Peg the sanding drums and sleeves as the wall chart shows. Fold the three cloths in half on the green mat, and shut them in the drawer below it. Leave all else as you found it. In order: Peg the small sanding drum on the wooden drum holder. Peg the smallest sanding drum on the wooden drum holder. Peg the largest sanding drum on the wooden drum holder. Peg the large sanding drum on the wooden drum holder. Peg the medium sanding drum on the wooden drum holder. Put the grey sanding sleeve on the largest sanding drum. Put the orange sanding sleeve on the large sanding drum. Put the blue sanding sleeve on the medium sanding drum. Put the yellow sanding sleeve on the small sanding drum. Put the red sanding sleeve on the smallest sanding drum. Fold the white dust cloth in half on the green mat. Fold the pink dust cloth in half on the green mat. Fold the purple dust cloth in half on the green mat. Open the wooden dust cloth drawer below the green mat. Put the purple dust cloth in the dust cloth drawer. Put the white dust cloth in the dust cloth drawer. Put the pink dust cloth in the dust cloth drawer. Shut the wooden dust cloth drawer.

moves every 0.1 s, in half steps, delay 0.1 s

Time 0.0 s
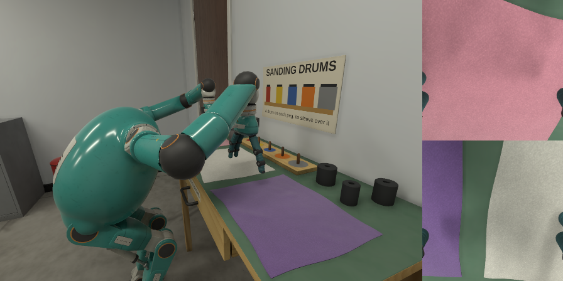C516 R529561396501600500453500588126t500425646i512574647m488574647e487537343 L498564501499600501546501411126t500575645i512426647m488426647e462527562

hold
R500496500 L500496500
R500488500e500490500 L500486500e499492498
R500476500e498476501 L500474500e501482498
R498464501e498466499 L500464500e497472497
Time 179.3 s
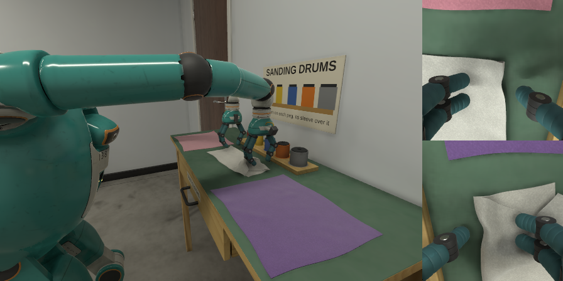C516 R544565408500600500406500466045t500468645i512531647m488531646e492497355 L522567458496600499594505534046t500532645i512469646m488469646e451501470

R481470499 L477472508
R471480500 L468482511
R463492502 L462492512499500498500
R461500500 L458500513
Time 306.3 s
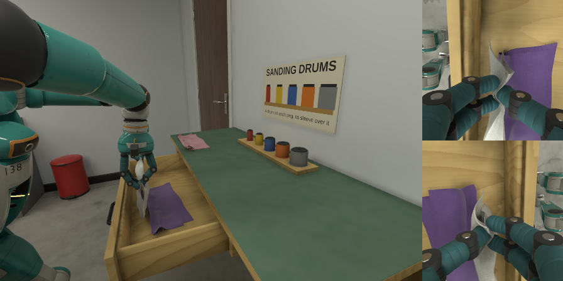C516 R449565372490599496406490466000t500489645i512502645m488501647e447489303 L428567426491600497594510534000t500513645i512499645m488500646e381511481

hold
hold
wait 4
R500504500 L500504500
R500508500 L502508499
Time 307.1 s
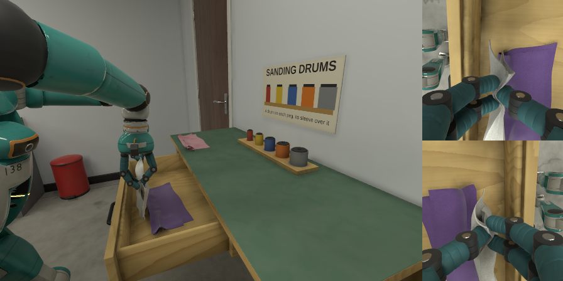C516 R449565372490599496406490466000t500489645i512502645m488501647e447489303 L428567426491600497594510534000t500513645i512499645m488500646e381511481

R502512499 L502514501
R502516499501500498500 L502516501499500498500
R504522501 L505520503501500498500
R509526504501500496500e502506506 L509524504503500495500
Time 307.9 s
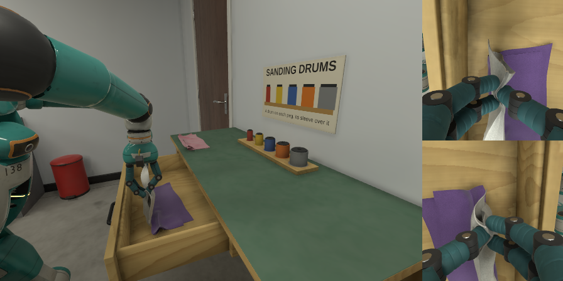C516 R453573374495600498406495466000t500489645i512502645m488501647e448492304 L432575427495600498594505534000t500513645i512499645m488500646e381515481

R527520509504500493500 L528520511504500493500
R527520509504500491500 L528520511504500491500
R527520509504500491500 L528518511504500491500
R527518509502500491500 L526518512502500491500
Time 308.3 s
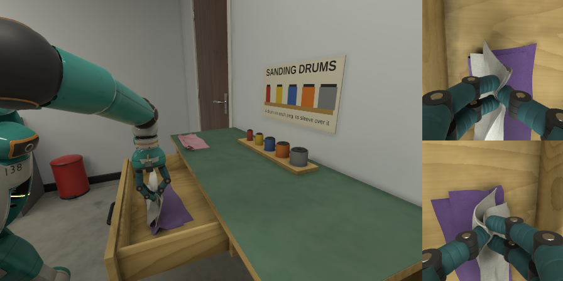C516 R459578376501600500406501466000t500489645i512502645m488501647e448494306 L438580429501600500594499534000t500513645i512499645m488500646e382516479

R527518509502500491500 L527518509502500491500
R525520510504500491500 L525520510504500493500
R525522510504500493500 L525520510504500493500
R525522510504500493500 L526522512504500491500
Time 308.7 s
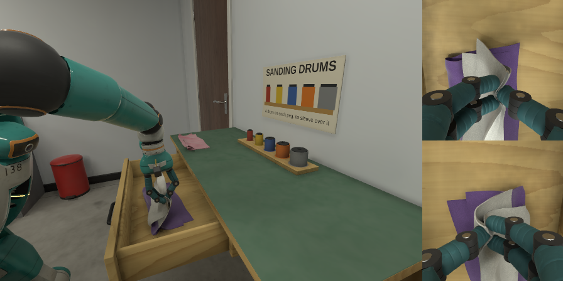C516 R465582378507600502406507466000t500489645i512502645m488501647e449497308 L444584431507600502594493534000t500513645i512499645m488500646e383518478

R525522510502500491500 L526522512504498491500
R525520510504500491500 L525522510502500491500
R525522508504500491500 L525522510502500491500
R525524508502500491500 L523522508504500491500
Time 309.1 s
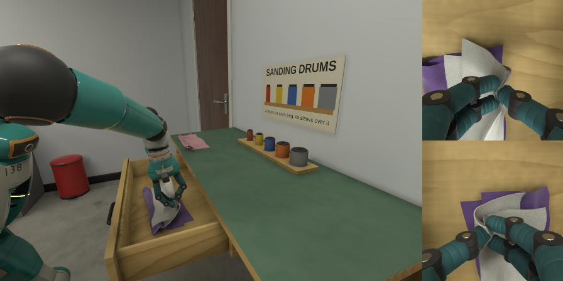C516 R471586380513599505407514466000t500489645i512502645m488501647e449500310 L450589434513599505593486534000t500513645i512499645m488500646e384520476

R523524508502500493500 L523524508504500493500
R523524508504500493500 L523526508502500493500
R520526507504500493500 L519526507502500493500
R516526504502500493500 L516524506502500493500
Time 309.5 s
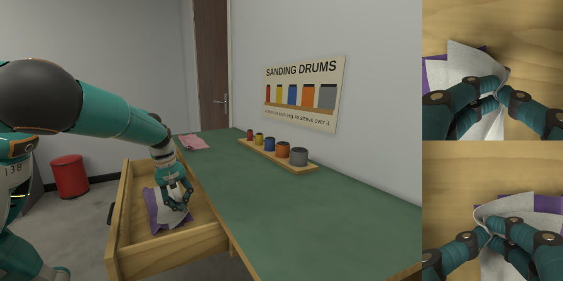C516 R476592382518598507408519466000t500489645i512502645m488501647e449504312 L455594435518598507592481533000t500513645i512499645m488500646e385523475

R511520503 L512520505503500495500
R509516504501500496500 L510516506501500496500
R507512504 L507512504
R504508501 L505508503501500498500
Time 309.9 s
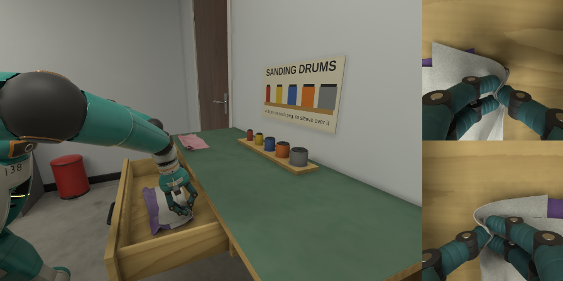C516 R479596383522597508409523467000t500489645i512502645m488501647e448507314 L458598436522597508592477533000t500513645i512499645m488500646e385525473

hold
R502502499
hold
R500500500
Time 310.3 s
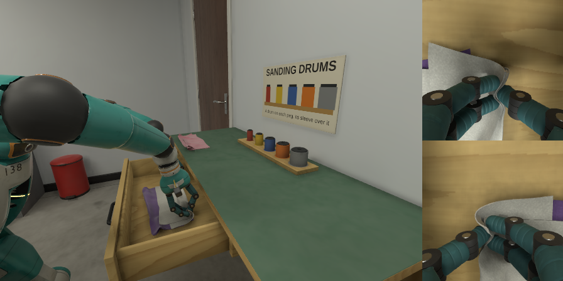C516 R480597383522597508409524467000t500489645i512502645m488501647e448508314 L459599437523597508591475532000t500513645i512499645m488500646e385526473

Rt500515493i500491496m500488494
Rt500509495i500498498m500496496 Lt500491495i500502498m500503497
Rt500497499i500511501m500510499 Lt500502499i500489501m500489500
Rt500489500i500519501m500520500 Lt500510501i500481502m500482501
Rt500486502i500520502m500520501 Lt500512502i500480502m500479502
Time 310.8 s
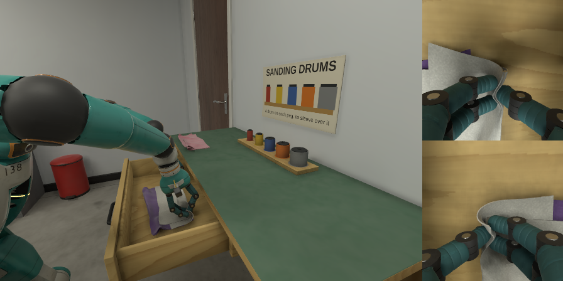C516 R480598383522597508409524467000t500489644i512506645m488505645e448508314 L459599437523597508591475532001t500513644i512494645m488495645e385526473

Rt500490501i500513501m500515501 Lt500509501i500487501
Rm500506500 Lm500492500
Rt500499500i500501500 Lm500498500
hold
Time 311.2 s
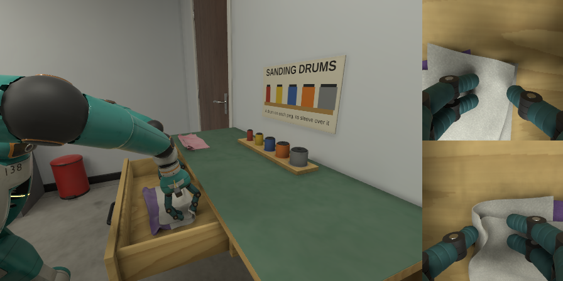C516 R480598383522597508409524467028t500477645i512522647m488522647e448508314 L459599437523597508591475533028t500523645i512478647m488478647e385526473

R500498500
R500496500 L500498500
L500496500
R500498500 L500496500
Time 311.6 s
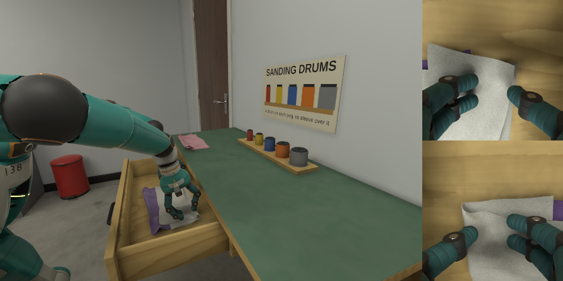C516 R480597383522597508409524467028t500477645i512522647m488522646e448508314 L459599437523597508591475532028t500523645i512478647m488478647e385526473

R500496500501500498500 L500496500
R500494500 L500494500499500498500
R498494501 L500492500
R498492501499500498500 L500492500501500498500
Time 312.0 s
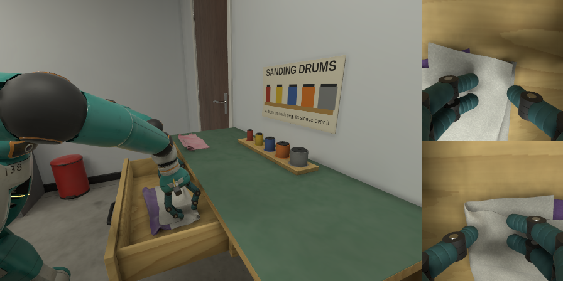C516 R480596383523597509409525467028t500477645i512522647m488522646e448507314 L459598437524597508591475533028t500523645i512478647m488478647e385525473

R500490500501500496500 L499492498
R500490500503500495500 L499490498501498496500
R498486501503500495500e501484496 L499484498502500493500
R498478499502500493500 L498478499504500491500
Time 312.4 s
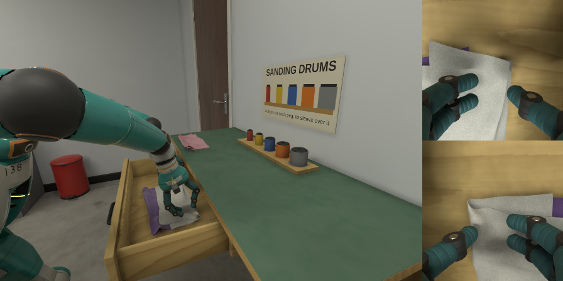C516 R480594383526596510410528467028t500477645i512522647m488522646e448506313 L459596437526596509590472533028t500523645i512478647m488478647e384525474

R498470499503500489500 L496472499504500491500
R493466498503500489500 L494466500504500491500
R489462497501500496500 L491462496
R486464495499502502500 L489464497501500502500
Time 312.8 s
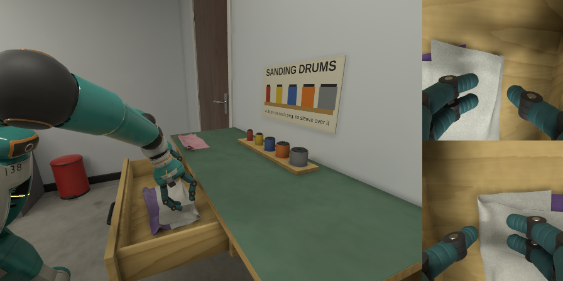C516 R479587383533594512412535468028t500477645i512522647m488522646e449501310 L458589436533594512588465532028t500523645i512478647m488478647e382522477

R482466494498500509500 L486466493498500507500
R481466493497500511500 L484466494496500509500
R480468493497500511500 L482466494495500512500
R482468494497500511500 L482466494495500512500
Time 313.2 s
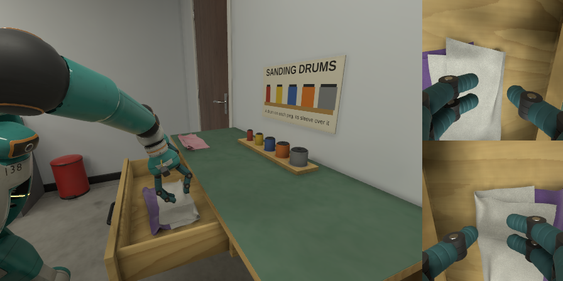C516 R475580382527596510410529468028t500477645i512522647m488522646e448496308 L455582435528595510590470532028t500523645i512478647m488478647e382518479

R482466494495500512500 L482468494497500511500
R480468495494500510500 L484468494497500511500
R484472494496500509500 L488472495496500509500
R488478495498500507500 L489478497496500507500
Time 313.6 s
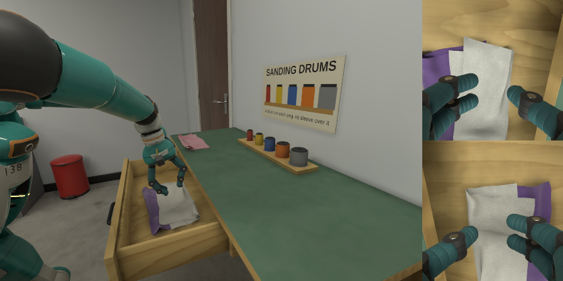C516 R470573380520598507408521467028t500477645i512522647m488522646e448492307 L451574434520598507592478533028t500523645i512478647m488478647e382514479

R493486496497500505500 L491486498498500507500
R494490500499500504500 L496490499
hold
L500498500
